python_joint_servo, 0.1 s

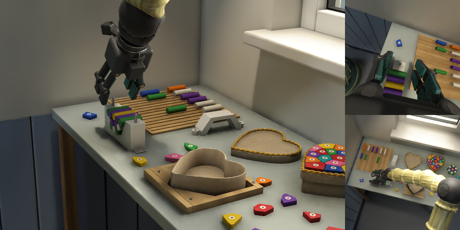R joints 128 26 28 112 -24 -11 130, 737 -56 901, 23 53 -82, 92 -38 1, 58. Torso joints 615. Camera -123 -899 1295, 73 58 -35, 63 -78 1
arm.servo_j([2.237, 0.461, 0.490, 1.957, -0.425, -0.185, 2.272])
arm.gripper.move(0.058)
torso.move(0.615)

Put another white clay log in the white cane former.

arm.servo_j([2.221, 0.482, 0.517, 1.873, -0.428, -0.269, 2.253])
